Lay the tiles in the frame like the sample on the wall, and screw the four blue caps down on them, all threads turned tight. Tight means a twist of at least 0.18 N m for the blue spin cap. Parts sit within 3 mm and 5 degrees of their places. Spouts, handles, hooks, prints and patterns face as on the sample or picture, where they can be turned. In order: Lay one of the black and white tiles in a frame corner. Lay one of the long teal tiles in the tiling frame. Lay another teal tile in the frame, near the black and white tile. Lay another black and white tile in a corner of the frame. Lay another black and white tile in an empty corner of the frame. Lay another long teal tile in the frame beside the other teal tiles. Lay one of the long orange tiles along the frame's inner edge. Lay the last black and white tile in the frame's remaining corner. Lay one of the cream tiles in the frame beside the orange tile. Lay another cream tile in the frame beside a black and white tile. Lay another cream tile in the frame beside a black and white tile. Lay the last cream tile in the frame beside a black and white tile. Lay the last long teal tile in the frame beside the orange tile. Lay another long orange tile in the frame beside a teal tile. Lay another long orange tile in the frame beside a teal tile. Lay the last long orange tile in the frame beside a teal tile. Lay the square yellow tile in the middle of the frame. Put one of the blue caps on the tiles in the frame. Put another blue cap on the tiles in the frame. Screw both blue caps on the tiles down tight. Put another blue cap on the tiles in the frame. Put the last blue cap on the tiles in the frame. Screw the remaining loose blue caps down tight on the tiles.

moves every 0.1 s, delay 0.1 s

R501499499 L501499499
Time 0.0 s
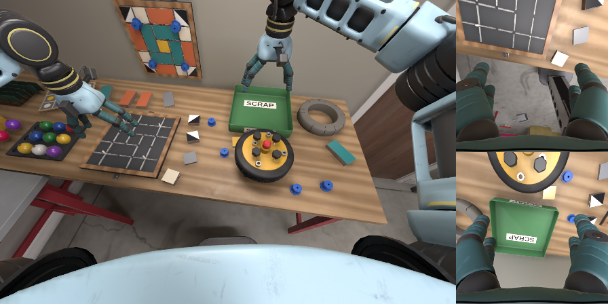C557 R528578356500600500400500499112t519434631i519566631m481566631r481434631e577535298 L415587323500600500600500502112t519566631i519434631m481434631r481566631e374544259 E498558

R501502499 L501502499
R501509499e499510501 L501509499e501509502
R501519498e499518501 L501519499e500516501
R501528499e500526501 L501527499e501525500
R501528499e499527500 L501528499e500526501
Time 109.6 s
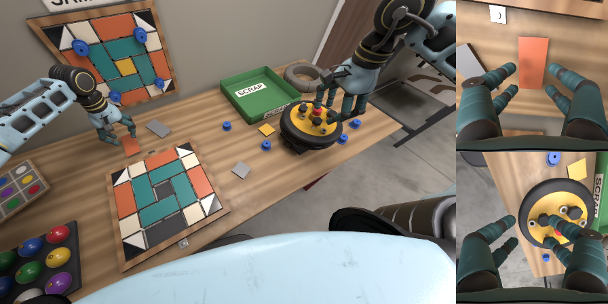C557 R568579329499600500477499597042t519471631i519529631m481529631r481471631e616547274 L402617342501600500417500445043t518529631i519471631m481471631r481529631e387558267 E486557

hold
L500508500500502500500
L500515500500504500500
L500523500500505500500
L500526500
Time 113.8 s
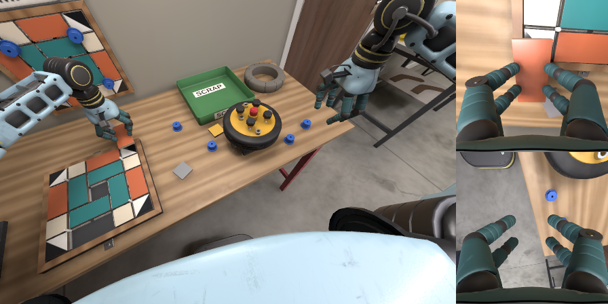C557 R567579329499600500477499597042t519471631i519529631m481529631r481471631e615547274 L402613343500600500414500450032t518524631i519476631m481476631r481524631e386557267 E486557

B493470500
B496481500
hold
hold
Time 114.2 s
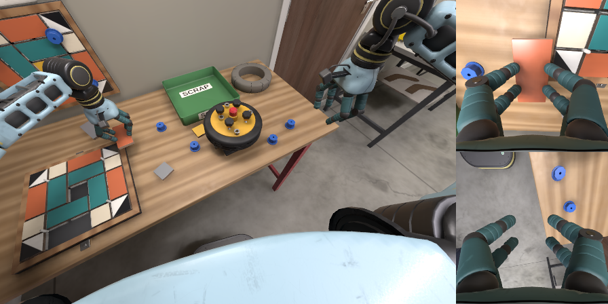C557 R567579329499600500477499597042t519471631i519529631m481529631r481471631e614547274 L402613343500600500414500450032t518524631i519476631m481476631r481524631e386557267 E486557

hold
hold
hold
hold
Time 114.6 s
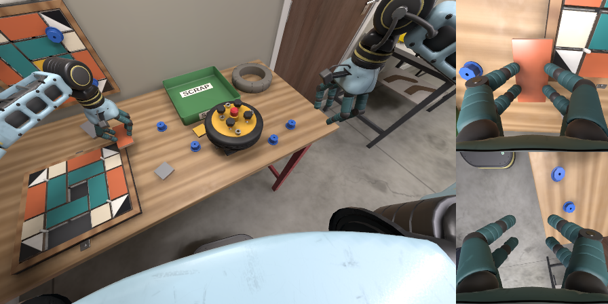C557 R568579329500600500477500597042t519471631i519529631m481529631r481471631e617547274 L403614343500600500414500449032t518524631i519476631m481476631r481524631e388557267 E486557

hold
hold
hold
R500504502 L498499493500497500500
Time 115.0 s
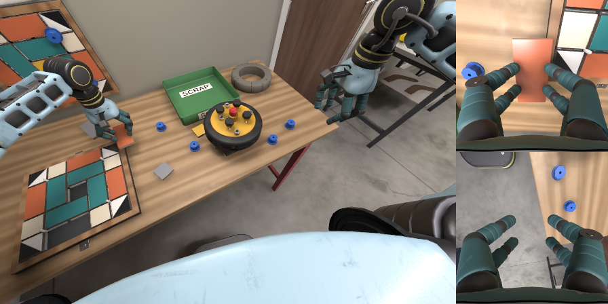C557 R568579329499600500477500597042t519471631i519529631m481529631r481471631e616547274 L402613343500600500414500450032t518524631i519476631m481476631r481524631e387557267 E486557

R500510508500501500500 L497498485500492500500
R501521518500503500500 L493496470500483500500
R501532528500505499500 L489495455500474500500
R501544539500506499500 L485492439500466500500
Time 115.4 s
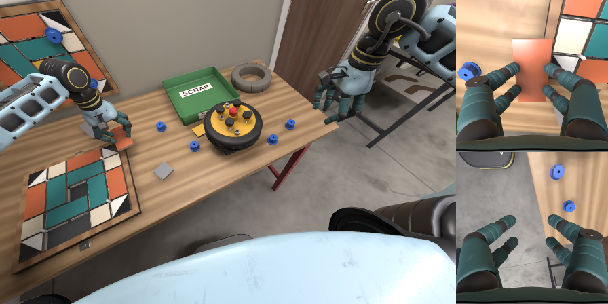C557 R568582331499600500478500598042t519471631i519529631m481529631r481471631e615548275 L402613339500600500418500443032t518524631i519476631m481476631r481524631e384557264 E486557

R500553548500507500500 L482491426500459500500
R501560553501507500500 L480491418500456499500
R502562555501508500500 L480493414499454499500
R502558551502507499500 L480496412499453499500
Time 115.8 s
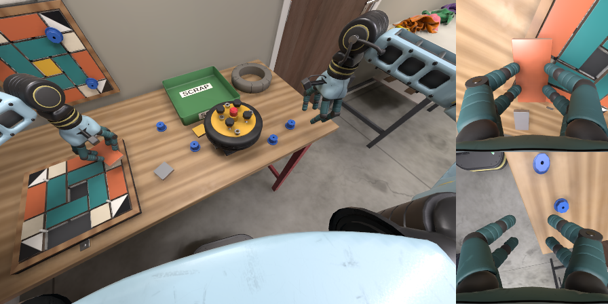C557 R568597345499600499485501599042t519471631i519529631m481529631r481471631e611550283 L396611319500600501446501416032t518524631i519476631m481476631r481524631e373556245 E486557

R502551545502507499500 L480500411499453499500
R502539533502505499500 L480505412499453500500
R501527522502504500500 L481510414499454499500
R501515512 L483514422498457499500e515485424
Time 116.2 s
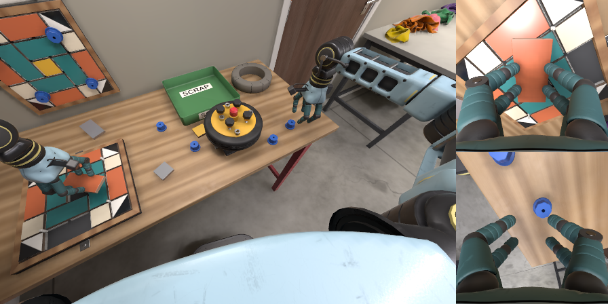C557 R569613360500600499492501600042t519471631i519529631m481529631r481471631e604554292 L389611292500600502493502400032t518524631i519476631m481476631r481524631e369552217 E486557

L485516432498461499500
L489514449499469500500
L493511465499478500500
L497506480
